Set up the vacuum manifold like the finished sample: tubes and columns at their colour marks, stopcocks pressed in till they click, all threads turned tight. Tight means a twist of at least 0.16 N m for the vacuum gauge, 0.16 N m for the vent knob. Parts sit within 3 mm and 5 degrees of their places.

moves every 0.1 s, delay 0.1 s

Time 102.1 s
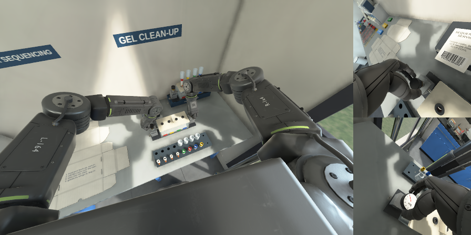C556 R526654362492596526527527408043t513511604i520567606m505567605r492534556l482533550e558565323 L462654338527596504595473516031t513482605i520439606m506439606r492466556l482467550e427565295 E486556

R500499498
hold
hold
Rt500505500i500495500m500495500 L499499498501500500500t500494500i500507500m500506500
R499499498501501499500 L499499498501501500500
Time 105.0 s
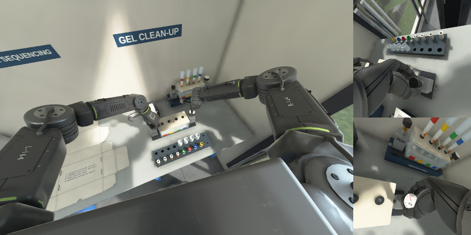C557 R525654363490596474535528590035t513515605i520562606m505563605r492535547l482535542e575563319 L463654338476596514416472546023t513479604i520444606m505443605r491465547l482465543e420571291 E486556

R503499496500569499500e476509506 L497498496500568501500e529499511
R502499495500567499500e473503507 L497498497500567501500e526498509
R501498495501557500500e475497507 L497498497500556501500
R501498496501544500500e478495506 L498498497500543500500e517492508
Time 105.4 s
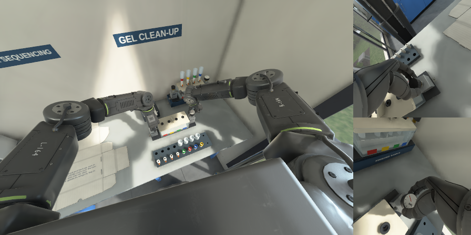C557 R526654363476596487585528544035t513514605i520562606m505562605r491536547l482535542e570565321 L463654337491596527467472590023t512479605i520444605m506443605r491465547l482465543e426570293 E486556

R500498496500530500500 L498498498500530500500
R500498497500520500500e489498502 L499498498500521500500
R500498497500512500500 L499498498500512501500
hold
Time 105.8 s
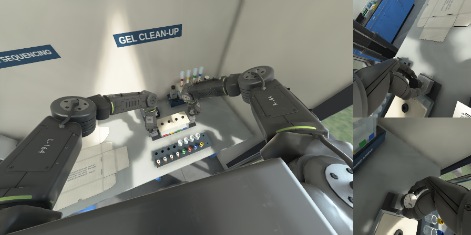C557 R526654362473596500596527502035t513514605i520561606m505562605r491536547l482535542e564563322 L463654337503596528510472596023t513480605i520444605m506444605r491465547l482465543e430568295 E486556

hold
L500498498501500500500
hold
hold
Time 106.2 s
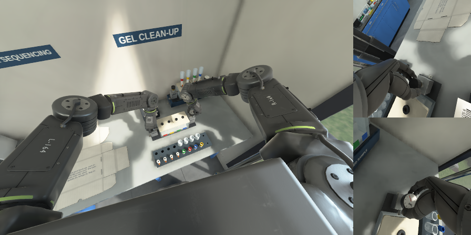C557 R526654362473596501596527499035t513514605i520561606m505562605r491536547l482535542e563563322 L463654337503596527512472595023t513480605i520444605m506444605r491465547l482465543e430568295 E486556

Lt501486496i499508498r500499500
hold
hold
L500497497
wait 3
R500499498500499501500t499507499i499496499m500497499 L500497497500499500500t500492498i500505499m500503499
R500499498500498501500t500501500i500499500m500499500 L500497497500498500500t500499500i500501500m500501500
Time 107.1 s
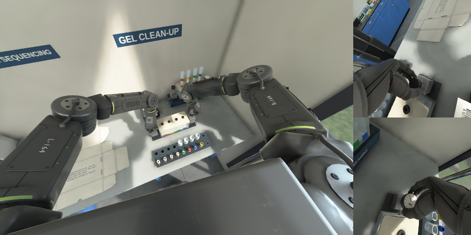C557 R526654362473596501596527499035t513514605i520562606m505562605r491536547l482535542e564563322 L463654337503596528512472595023t513480604i520444606m506444605r491464547l482465543e430568295 E486556

R500499498500495501500t500499500i500501500m500501500 L500498497500496500500t500501500i500499500m500499500
R500499498500491500500t500499500i500502500m500502500 L500498497500492500500t500501500i499498500m500498500
R500499499500482500500t500498500i500503500m500503500 L500498498500483500500t500501500i500497500m500497500
R500499500500471500500t499498500i500503500m500503500 L500499498500471500500t500502500i500497500m500497500
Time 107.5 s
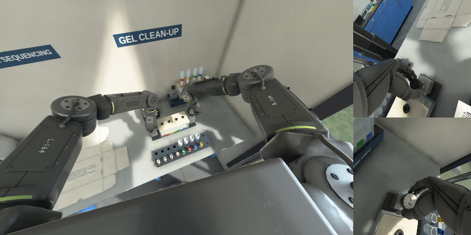C557 R526654362472596498596528506039t514512605i520563606m505564605r491536547l482535542e564563322 L463654337502596527506473596027t513483605i520443606m506442605r491464547l482465543e430568295 E486556

R499499501500456500500t499497500i500503500m500503500e508491500 L501500499500456500500i500497500m500497500e491503496
R498499501500443500500 L502500499501443499500
R498498501500435500500t500501500i500502500r500500503l500499503e520495496 L502499500501435500500e480499494
R497498501500433500500r500499503 L502499500500432499500t500499500i500499500r500500501l500500501
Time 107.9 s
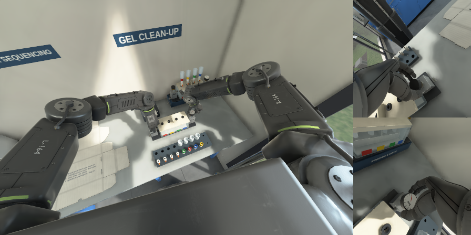C557 R526654363477596484579528555045t513509605i520566606m505567605r491536547l482535542e567560322 L463654337487596525456472585032t513484605i520440606m506439605r491464547l482465543e427568294 E486556

R497499500500432500500r500498506l501498505 L502499501500432499500r500502503l500501503e477495492
R497499500501432500500r500500503l500499502e521502493 L502499502500432499500r500502505
R497499499500432501500r500500503l501498503 L501499502500432499500t500499500r500500504l501501504
R497499498500432501500e517505493 L500499502500431499500r500500502l500500503e485480498
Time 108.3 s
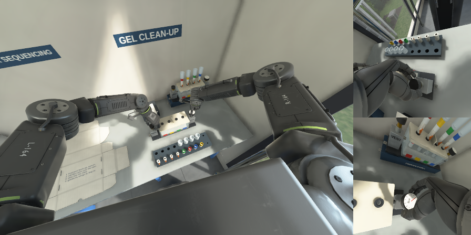C556 R525654363496596472515528595044t513511605i520567606m505567605r491534552l482533547e575559320 L463654338473596508408472526032t513483605i520439606m506439605r491466551l482466545e419567292 E486556

R497499498500431501500r500500502 L499499501500431499500r500500502e488479498
R497499498501432501500l500500501 L498498502501432499500e491484499
R497498498501433501500 L499499501500433499500r500500502l500500501e488496494
R498498498501434501500r500500501 L499499501500433499500r500500502e489505493
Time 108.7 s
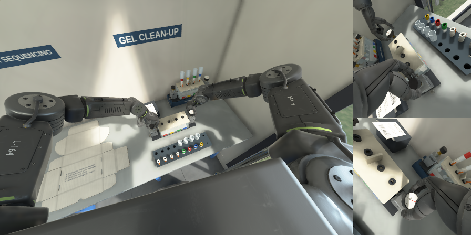C556 R525654363520596479434529569044t513511605i520567606m505568605r491535554l482532549e579560319 L463654338477596483423471443031t513483605i520439606m506439605r491466553l481466548e413560291 E486556

R498498497500433501500l500501501 L498499500500433499500
R499499496500432501500 L497498501501432499500l501500501
R499499495500431501500r500499501 L497499501502431500500e503512499
R499499495500431501500 L497499500502431500500m499501500
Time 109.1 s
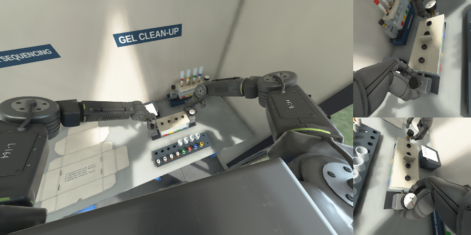C556 R525653363528596497405528511044t513511605i520567606m505568605r491534555l482533550e579564318 L463653338494596472478471407032t513483605i520439606m506438605r491466555l482466549e411562289 E486556

R499499495500430501500 L496499499501431500500l500501501e512514503
R501500495500431501500e470508507 L497499498500431500500e517512506
R502499496500431500500e468503508 L497499497500431500500e521508508
R502499497500431500500e469501507 L497500497500431501500e525503510
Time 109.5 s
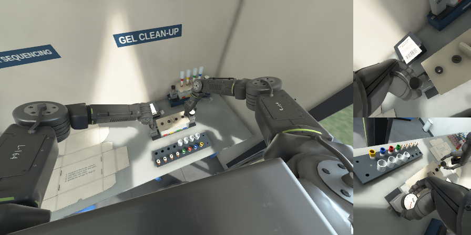C556 R525654362520596518427527437044t513511605i520567606m505568605r491534556l482533550e572570319 L462653338516596477553472420031t513483605i520439606m505439605r491466555l482467550e413566289 E486556

R503499497500432500500e470497507 L498500496500432501500e528497513
R503499498500435499500 L499500495500435501500e529495513
R503498499501446499500e479492505 L500498496500446500500e523493511
R502498499501458499500e483491505 L500499496499458500500e518497507
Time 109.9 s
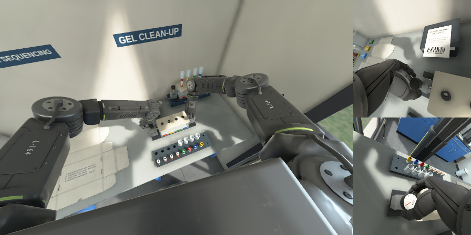C557 R525654362499596527501527404044t513511605i520567606m505568605r491534556l482533550e562568322 L462653338528596498595472489031t513483605i520439606m505439605r491466555l482467550e423566294 E486556

R501498499500471499500 L500499497499472500500e512499504
R501499499500482499500 L500499498499482500500
R500499499500490500500t499501500 L499499498500491500500
hold
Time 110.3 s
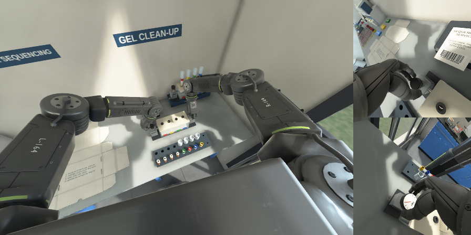C556 R526653362492596526527527408044t513511605i520567606m505568605r491534556l482533550e559566322 L462653337528596504595472515031t513483605i520439606m505439605r491466555l482467550e426565295 E486556

hold
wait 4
L499500500
hold
hold
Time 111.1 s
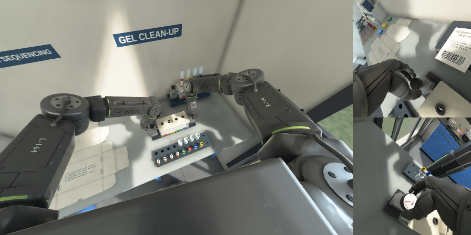C556 R526653362491596526528527408043t512511605i520567606m505568605r491534556l482533550e559566322 L462653338528596505595472516031t513483605i520439606m505439605r491466555l482467550e426565295 E486556

hold
R500499499501501499500t500502500i500497500m500498500 L500500499t500497500i500504500m500502500
Rt500505500i500494500m500495500 L500501499500501501500t500494500i500506500m500505500
R500499499501502499500m500495500 L500501499500502501500i500507500
R500499498500504500500t501500500i500493500m500495500 L500500499500504500500t500499500i500507500m500505500
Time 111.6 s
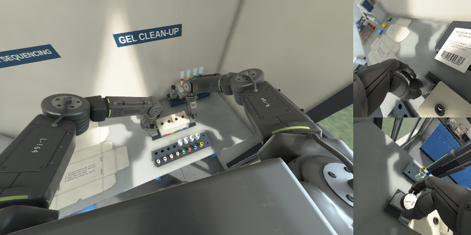C556 R526653362492596527528528408040t512512605i520565606m505566605r491534556l482533550e559566323 L462654338527596505595472515027t513481605i520442606m505441605r491466555l482467550e426566295 E486556

R499499498500514500500t501501500i499498500m500499500 L500500499500514500500t500500499i500501499m500505500e502496502
R499499498500526500500t501506499i499496499m500498499r500500499 L500500500500526500500t500497499i500503499m500501500
R498499499501542500500t501512498i499495499m500497499r500500498l501500498e505503499 L501500501500543500500t500491498i499505498m500501499l501500499
R498500499501556500500t502515497i499493498m500495498r500500497 L501499502500556500500t500487497i499508498m500503498r500500498l501500498
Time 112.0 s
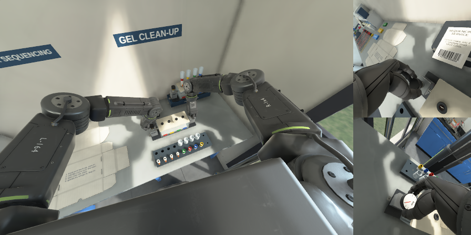C556 R526654362498596528509528404037t512513605i520562606m505563605r491534555l482533550e561567322 L462654338527596499596473496024t513481605i520444606m505445606r491466555l482467550e426564295 E486556

R497499499501564500500e516500497 L501499502500564500500t500488498e477501492
R497499500500568501500i499492499m500494499r500500498l501500498 L502499502500567500500t500490498r500500498l501500498
R498499500500569501500t503513498m500495499r500500498e523494496 L502499501500568500500r500500498l501500498
R498499501501569501500i499492499r500500498l500500498 L503499500500568500500t501489498m500504499r500500498
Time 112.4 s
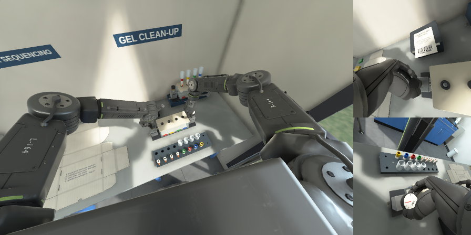C557 R525654362516596524449529419035t511514604i520562605m505562605r492533553l482533548e565567321 L462654338521596482574472439022t513480605i520444606m505445605r491466553l482467548e420563293 E486556

R499499501501569500500 L503499500500568499500t501487497i499508498m500505498r500500498l500500498
R499499501501569500500r500500498l500500498e519484498 L503499499500568499500t501486497i499509498r500500498l500500498e484499492
R500499501501569501500e515484499 L503499498500568499500r500500498
R501499501501568501500e515488497 L503499497500568500500r500500498l500500498e490504494
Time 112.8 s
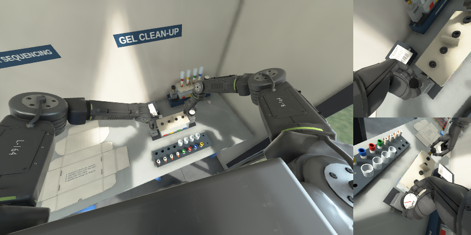C556 R525654363528596505406529482035t511514604i520562606m506562605r492533551l482533546e573563320 L463654338501596472506472404022t513479605i521445606m505445605r492466551l482467546e414561291 E486556

R502499501501566501500t504513498r500501498l500501498e510489498 L503499497501567500500r500499498
R502499501501564501500e509495497 L503499497501565500500
R502499500501565500500e505500498 L502499496500565499500
R503499500501566500500 L502499496500566500500r500499498l500499499
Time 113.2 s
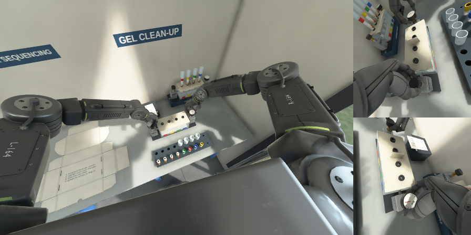C557 R525654363521596482427528562035t512514604i520562606m506562605r492534548l482534543e579558319 L463654338479596481429472435022t512479605i521445606m505445605r492465549l482467544e412563289 E486556

R503499500501568500500r500501499l500501500 L501499495500568499500
R503499499502568499500 L501499495500568499500
R502499499502557499500 L500499495500557499500
R502499499501542499500 L500499496500543499500
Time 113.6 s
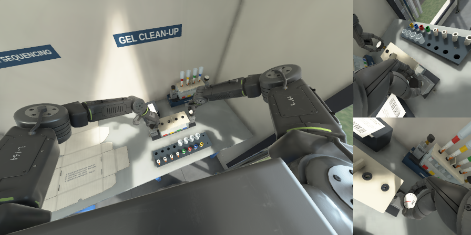C557 R526654363504596472484528595035t513515604i520563606m506563605r492535548l482535543e579560318 L463654338472596499404472496022t513479605i521445606m505445605r492464547l482466543e414569289 E486556

R501498498501530499500e492504502 L500499496500531500500
R501498498500525500500 L500499497500525500500t502487497i498508498r500499500l500499500
R501499498500523500500 L500499497500523501500t502488497i498507498m501504499
R501499498500522500500 L499498497500523501500t502487497i498508498e512500505
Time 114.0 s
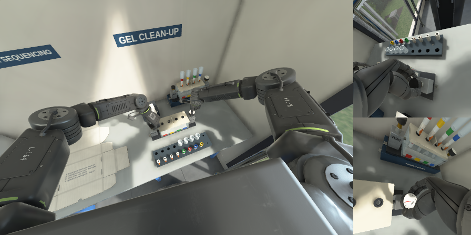C557 R526654363491596474530527592035t513514604i520562606m506562605r492535547l482535543e577563319 L463654338476596511413473541022t513480605i521445606m505445605r492464547l482466543e419572290 E486556

R501498498500522499500t501513498r500501499 L499498497501523500500t501488497i499507498
R501498498500522499500e490502503 L499499497501523500500t501487497i499508498
R500498498500523500500 L499499497500523500500t501489497i499507498m500503499e513498506
R501499498500523500500 L499499497500522501500
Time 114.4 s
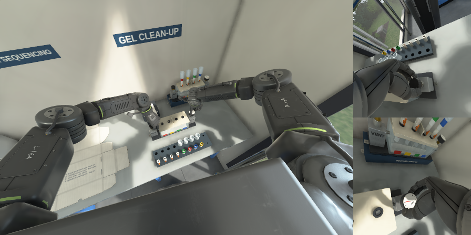C557 R526654363485596477553527580035t512514604i520562606m506562605r492536547l482535543e574564319 L463654337480596518427473563022t513480605i521445606m505445605r492464547l482465543e422572291 E486556

R501499498500523500500e489501503 L499499498500522501500
R501498498500523500500 L498498498500522500500
R501498498500523500500 L498498498500523500500
R500499498500522500500 L498499498500523500500
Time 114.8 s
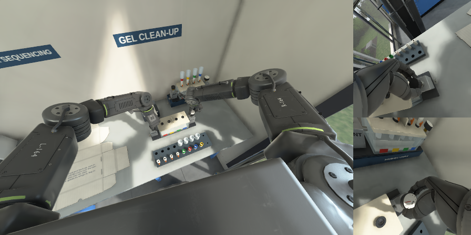C557 R526654363479596482573527563035t512514604i520562606m506562605r492536547l482535543e572564320 L463654337485596523447473580022t513480605i520445606m505445605r492464547l482465543e425572293 E486556

R500499498500522500500 L498499498501523501500
R501498498500522500500e489503503 L499499497501522500500
R501498498500523500500e489499503 L498499498500522500500e509497504
R500498498500523500500e487496504 L498498498500523500500
